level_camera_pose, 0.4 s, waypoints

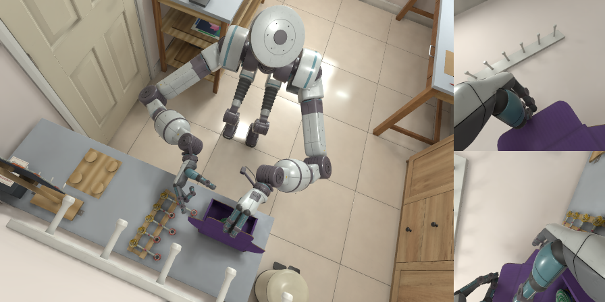R 16 1074 264, 60 -20 -78, -75 21 -63, 86, tips 21 -14 152, 21 130 153, 9 55 93. L 132 992 135, -47 49 -73, 27 87 42, 0, tips 20 -57 148, 34 -62 153, 6 -63 153. Base. Camera 1285, 11 91 40, 99 -12 0
R504768316560480422425521437086t500500500i500500500m500500500 L533748284453549427527587542000t500500500i500500500m500500500 B500500500

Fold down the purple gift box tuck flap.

R504769316560480422425521437086m500500499 L536753290t499510503i498496503m499499501
